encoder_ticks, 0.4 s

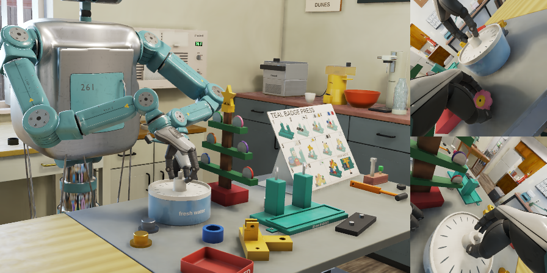R joints 50 9 -53 90 19 -79 37, 533 -1 113, 0 0 -100, 95 32 0, 38, tips 15 20 124, 21 72 125, 4 72 125. L joints 49 40 -82 116 13 -70 71, 418 115 25, 0 0 -100, -98 21 0, 47, tips 14 -16 124, 21 -77 125, 4 -78 125. Torso joints 344. Base. Camera 1558 -922 488, -70 69 -19, 70 72 3
2612,2151,1440,3075,2266,1145,2464,38,15,20,124,21,72,125,4,72,125,2602,2507,1113,3370,2197,1255,2857,47,14,-16,124,21,-77,125,4,-78,125,344,0,0,2048

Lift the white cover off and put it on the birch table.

2598,2151,1434,3058,2255,1173,2464,15,16,31,123,21,64,124,4,66,125,2602,2507,1112,3368,2198,1256,2856,32,16,-38,119,20,-62,122,5,-69,123,344,0,0,2048
